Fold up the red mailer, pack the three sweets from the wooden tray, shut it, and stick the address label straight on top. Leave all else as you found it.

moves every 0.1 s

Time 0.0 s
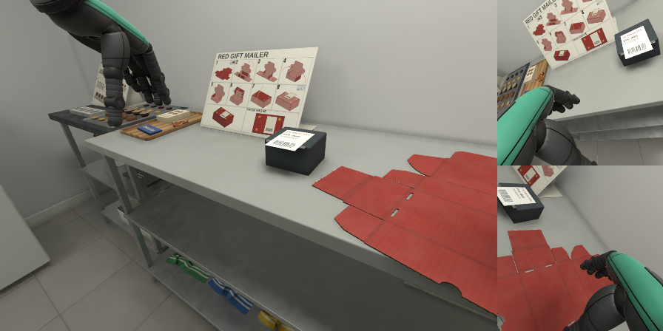C528 R575512305500600499520501598096t515488623i521606624m504606625r487607622l472604602e617509226 L460516336500600500480500402096t515512623i521394624m504394625r487393622l472396602e394515274 E512509

hold
E490501
E465503
E431506
E400509
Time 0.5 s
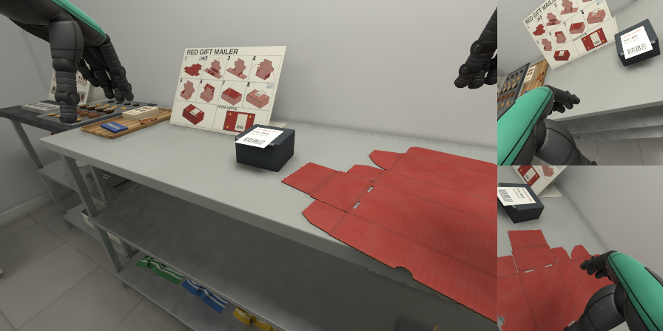C529 R562511315500600499505501600096t515488623i521606624m504606625r487607622l472604602e615508244 L443516329500600500495500400096t515512623i521394624m504394625r487393622l472396602e388514257 E503510

E382511
E383511
E402509
E436506
hold
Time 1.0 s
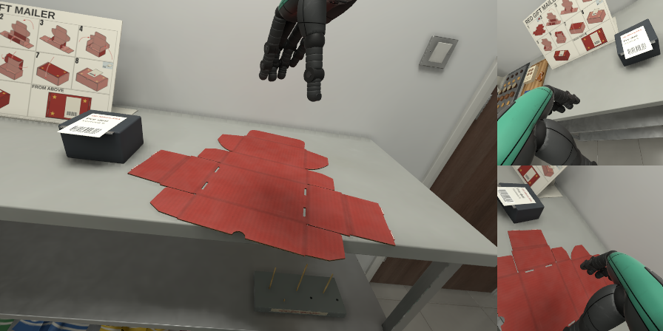C529 R513511334500600499457501590096t515488623i521606624m504606625r487607622l472604602e593508296 L401515290499600500543500410096t515512623i521394624m504394625r487393622l472396602e386514201 E473513

hold
hold
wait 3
R500499500 L500499500
R501495499 L501495499
R501488498e497497503 L501488498e500498505
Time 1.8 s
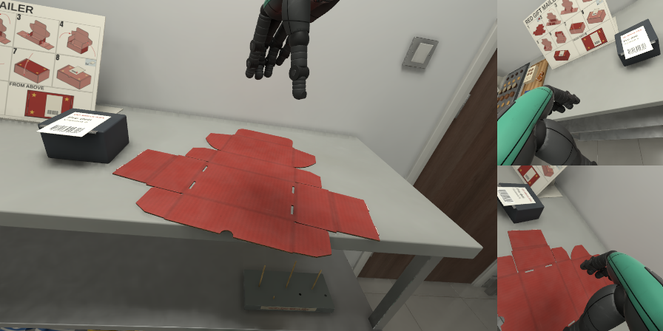C529 R510511334500600499455501589096t515488623i521606624m504606625r487607622l472604602e591508298 L400515288499600500545500411096t515512623i521394624m504394625r487393622l472396602e387514198 E472513

R501481497501500501500e496492504 L501480497501500501500e501494507
R501475497e497485502 L501474497e502488506
R502472497e496480500 L502472497e504483506
R501471499e496477498 L501472499e505480505
R500475501e497477497 L500475501e505480503
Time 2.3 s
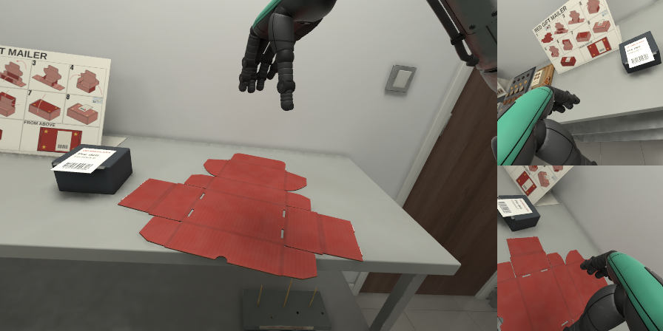C526 R506512340499600500454500589096t515488623i521606624m504606625r487607622l472604602e585514306 L397516292499600501546502411096t515512623i521394624m504394625r487393622l472396602e385522208 E472513

R499478501e498479497 L499478501500500500500e505481501
R499479500e499479497 L500479500e505481500
R500477500e499478496 L500478500e505481501
R500478500e499478496 L500478500e505481502
R500480500e499480496 L500479500e505482500
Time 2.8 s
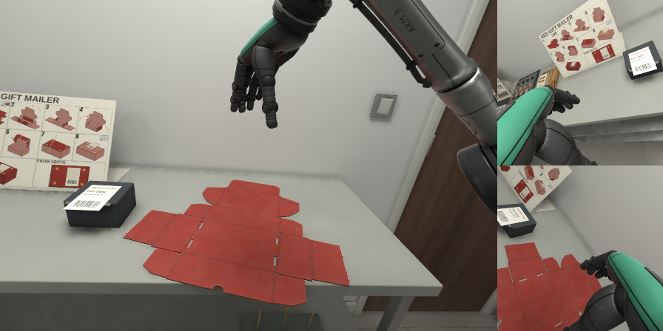C522 R502516347500600500453500588096t515488623i521606624m504606625r487607622l472604602e580518312 L393520299499600501546501411096t515512623i521394624m504394625r487393622l472396602e384527214 E472513

R500483501e499483497 L500482501e504484501
R500484501e499485498 L500485501e504486502
R499481501e498482498 L499481501e505485503
R499478501e497479497 L499478501500500500500e506483504
R500481501e497481498 L500481501e506485505
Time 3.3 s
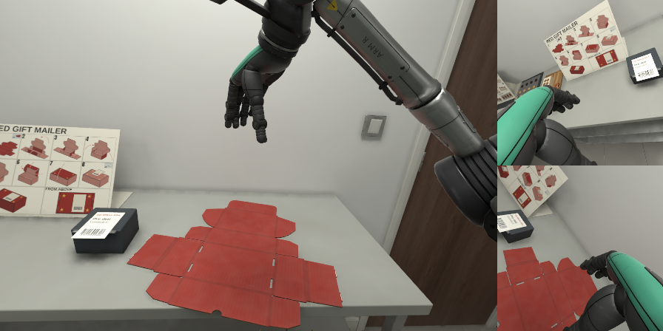C520 R499519353500600500453500588096t515488623i521606624m504606625r487607622l472604602e576522316 L389523304499600501547501412096t515512623i521394624m504394625r487393622l472396602e384531220 E472513

R500487501e500484498 L500488501499500500500e504489503
R499494501499500500500e500491499 L500494502e503496503
Re498498501 L499500501e502502504
R499501501
hold
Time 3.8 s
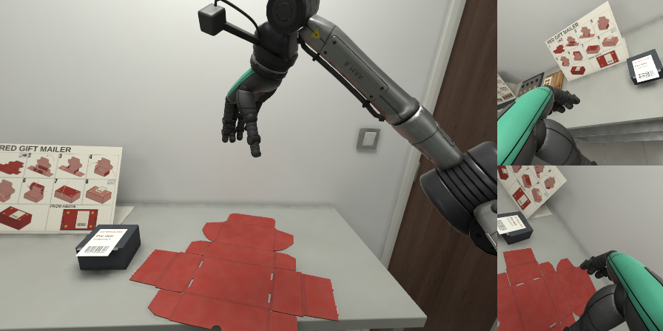C518 R497523356500600499453501588096t515488623i521606624m504606625r487607622l472604602e574525318 L388527307499600500547500412096t515512623i521394624m504394625r487393622l472396602e384537225 E472513

hold
R501498499
B501501497
B503504488
B506508475
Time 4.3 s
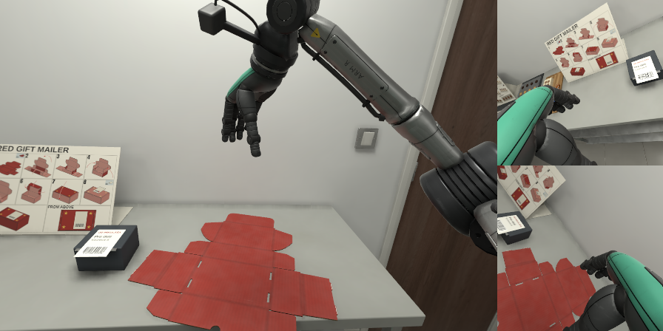C518 R497523356500600499453501588096t515488623i521606624m504606625r487607622l472604602e574525318 L388527307499600500547501412096t515512623i521394624m504394625r487393622l472396602e384537225 E472513

B510513462
B514517451
B517520440
B519522431
B521524425
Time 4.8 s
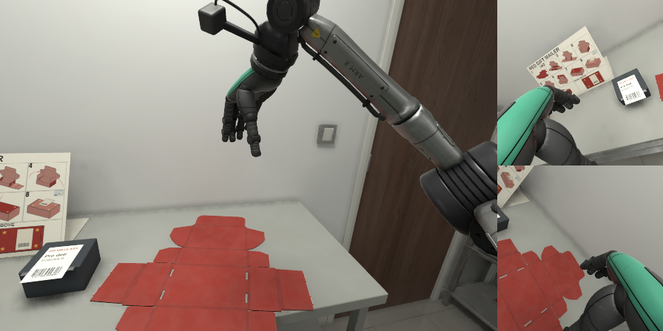C518 R497523356500600499453501588096t515488623i521606624m504606625r487607622l472604602e574525318 L388527307499600500547500412096t515512623i521394624m504394625r487393622l472396602e385537225 E472513

B522526422
B522526420
B522526421
B521524425
B519523432
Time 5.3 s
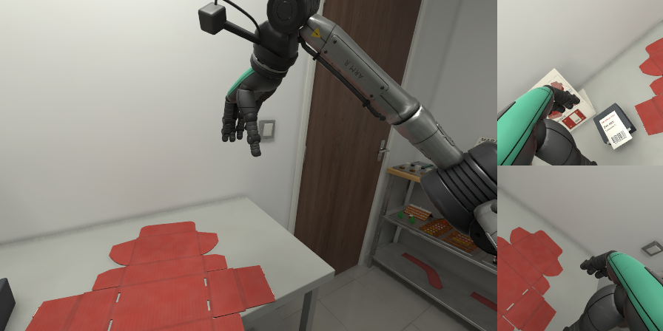C518 R497523356500600499453501588096t515488623i521606624m504606625r487607622l472604602e575525318 L388527307499600500547500412096t515512623i521394624m504394625r487393622l472396602e385537225 E472513

B516520440
B514517450
B510512462
B507508475
B503504488
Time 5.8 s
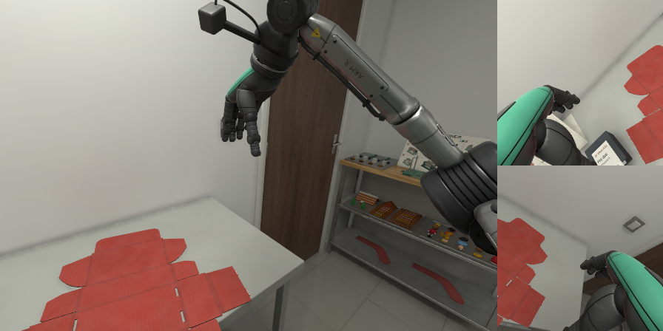C518 R497523356500600499453501588096t515488623i521606624m504606625r487607622l472604602e575525318 L388527307499600500547500412096t515512623i521394624m504394625r487393622l472396602e385537224 E472513

hold
hold
hold
hold
hold
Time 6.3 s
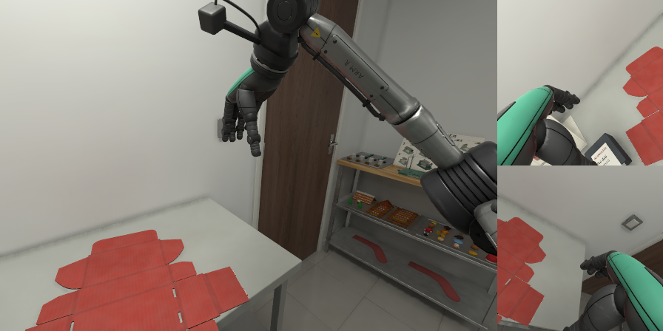C518 R497523356500600499453501588096t515488623i521606624m504606625r487607622l472604602e574525318 L388527307499600500547500412096t515512623i521394624m504394625r487393622l472396602e384537225 E472513

hold
hold
hold
E507506
E529526
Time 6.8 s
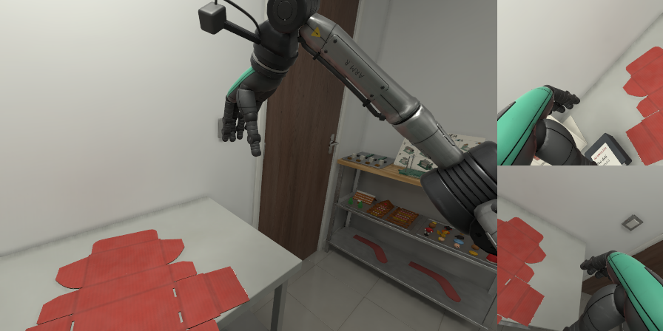C519 R497523356500600499453501589096t515488623i521606624m504606625r487607622l472604602e575525318 L388527308499600500546500411096t515512623i521394624m504394625r487393622l472396602e384536225 E472513

E560554
E587578
E597587
E585575
E555549
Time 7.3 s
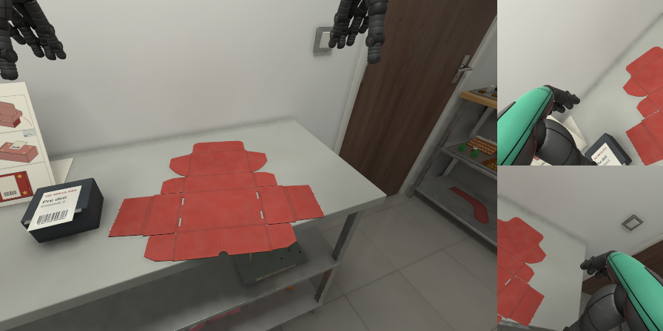C539 R546515350500600499490501600096t515488623i521606624m504606625r487607622l472604602e603517285 L427519346499600500510500400096t515512623i521394624m504394625r487393622l472396602e392529271 E494533

hold
hold
hold
hold
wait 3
R498500500500500501500
